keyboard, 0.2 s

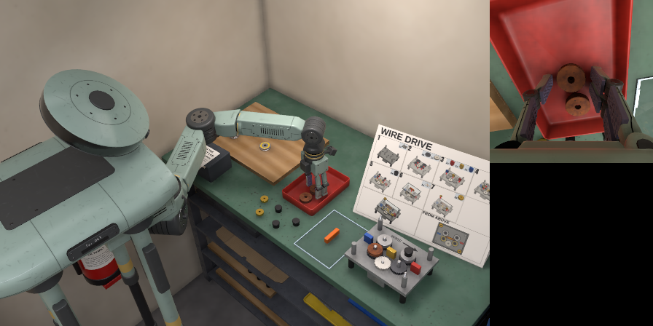R 104 1311 1328, 0 100 0, 52 0 -86, 57. Camera 1335, -7 66 75, 99 10 0

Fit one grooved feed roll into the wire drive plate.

> x2
